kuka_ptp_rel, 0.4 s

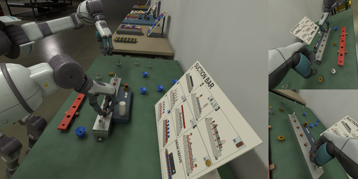R joints 125 38 -80 96 89 -61 1, 813 -23 74, 1 1 -100, 55 83 1, 4, tips 21 45 153, 34 68 155, 9 70 154. L joints 151 82 -92 122 97 -71 12, 623 350 184, 0 1 -100, -87 50 0, 19, tips 22 -38 153, 34 -78 155, 9 -78 155. Torso joints 272. Base. Camera 1069 -444 497, -25 80 -54, 94 33 5

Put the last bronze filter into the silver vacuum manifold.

R: PTP_REL {A1 -0.60, A2 0.07, A3 -0.12, A4 0.18, A5 -0.52, A6 0.44, A7 0.04}
R: GRIP(0.0)
L: GRIP(19.0)
